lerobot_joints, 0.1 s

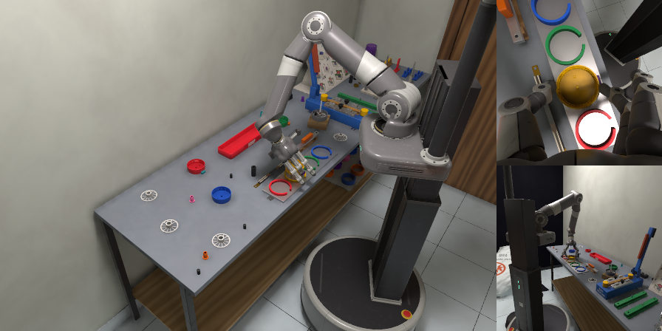R joints 29 56 32 117 -75 68 -100, 402 -82 876, -40 -30 -87, -62 79 1, 76, tips 0 -53 176, 30 98 176, 0 46 178, -30 98 176. Torso joints 877. Base. Camera 355 1282 1949, 14 -77 -62, -98 -18 0
{"j1.pos": 28.6, "j2.pos": 55.8, "j3.pos": 32.3, "j4.pos": 116.7, "j5.pos": -75.0, "j6.pos": 68.0, "j7.pos": -99.9, "grip.pos": 50, "thumb_x.pos": 0.0, "thumb_y.pos": -53.4, "thumb_z.pos": 175.7, "index_x.pos": 30.3, "index_y.pos": 97.9, "index_z.pos": 175.6, "middle_x.pos": 0.0, "middle_y.pos": 46.0, "middle_z.pos": 177.8, "ring_x.pos": -30.3, "ring_y.pos": 97.9, "ring_z.pos": 175.6, "t1.pos": 877.0, "forward.pos": 0.0, "left.pos": 0.0, "turn_left.pos": 0.0}

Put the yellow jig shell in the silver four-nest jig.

{"j1.pos": 28.0, "j2.pos": 56.5, "j3.pos": 32.0, "j4.pos": 117.0, "j5.pos": -76.0, "j6.pos": 67.1, "j7.pos": -99.6, "grip.pos": 40, "thumb_x.pos": 0.0, "thumb_y.pos": -43.5, "thumb_z.pos": 174.9, "index_x.pos": 30.3, "index_y.pos": 97.8, "index_z.pos": 175.7, "middle_x.pos": 0.0, "middle_y.pos": 32.2, "middle_z.pos": 176.0, "ring_x.pos": -30.3, "ring_y.pos": 97.8, "ring_z.pos": 175.7, "t1.pos": 877.1, "forward.pos": 0.0, "left.pos": 0.0, "turn_left.pos": 0.0}
